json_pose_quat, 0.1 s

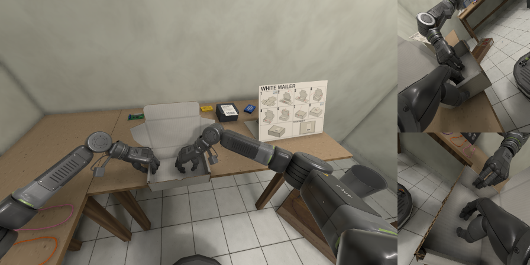R 481 -35 797, 0 -1 -100, 6 100 -1, 25, tips 15 27 124, 23 66 124, 6 68 124, -10 41 65, -21 40 58. L 476 121 828, 0 -14 -99, -1 99 -14, 5, tips 16 -37 124, 23 -57 124, 6 -57 124, -10 -43 56, -22 -42 51. Base. Head -10 38. Camera 114 -13 1349, 73 -13 -67, -17 -99 1
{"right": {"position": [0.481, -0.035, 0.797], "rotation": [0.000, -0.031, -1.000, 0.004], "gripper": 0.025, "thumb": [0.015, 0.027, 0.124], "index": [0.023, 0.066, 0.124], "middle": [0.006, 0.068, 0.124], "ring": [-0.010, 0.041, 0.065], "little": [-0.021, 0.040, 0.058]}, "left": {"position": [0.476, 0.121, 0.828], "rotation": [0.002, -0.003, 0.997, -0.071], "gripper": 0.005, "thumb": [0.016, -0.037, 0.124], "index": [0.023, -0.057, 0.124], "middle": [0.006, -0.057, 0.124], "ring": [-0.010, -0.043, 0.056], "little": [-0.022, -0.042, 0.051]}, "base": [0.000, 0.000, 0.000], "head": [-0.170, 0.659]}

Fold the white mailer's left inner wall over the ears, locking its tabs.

{"right": {"position": [0.479, -0.038, 0.786], "rotation": [0.002, -0.031, -1.000, 0.006], "gripper": 0.028, "thumb": [0.016, 0.025, 0.124], "index": [0.024, 0.068, 0.125], "middle": [0.006, 0.068, 0.125]}, "left": {"position": [0.478, 0.120, 0.822], "rotation": [0.001, -0.004, 0.994, -0.105], "gripper": 0.000, "thumb": [0.018, -0.054, 0.118], "index": [0.023, -0.051, 0.122], "middle": [0.006, -0.052, 0.122], "little": [-0.021, -0.042, 0.051]}, "head": [-0.169, 0.659]}
